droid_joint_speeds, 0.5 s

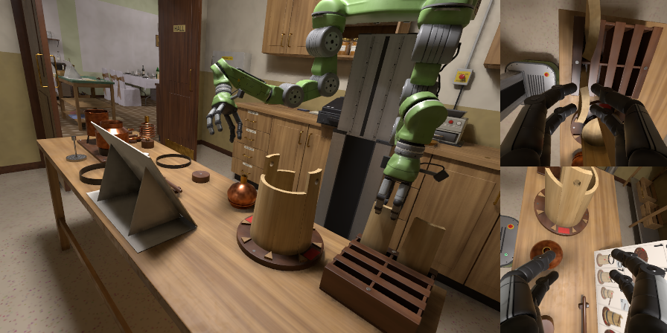R joints 26 -14 72 51 84 -127 23, 542 -250 273, 32 53 -79, 93 -1 38, 83, tips 18 -50 147, 18 50 147, -18 50 147, -18 -50 147. L joints 13 -20 52 83 57 -143 -133, 440 279 186, 6 0 -100, 100 6 6, 20, tips 19 18 146, 18 -18 146, -18 -19 147, -18 18 147. Torso joints 782. Base. Camera 1134 391 484, -71 -61 -35, -68 72 11

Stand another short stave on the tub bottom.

[0.00, 0.00, 0.00, 0.00, 0.00, 0.00, 0.00, 0.34, 0.000, 0.000, 0.000, 0.000, 0.000, 0.000, 0.000, 0.000, 0.000, 0.000, 0.000, 0.000, 0.00, 0.00, 0.00, 0.00, 0.00, 0.00, 0.00, 0.91, 0.000, -0.008, 0.000, 0.000, 0.009, 0.000, 0.000, 0.013, 0.000, 0.000, -0.011, 0.001, 0.000, 0.000, 0.000, 0.000]
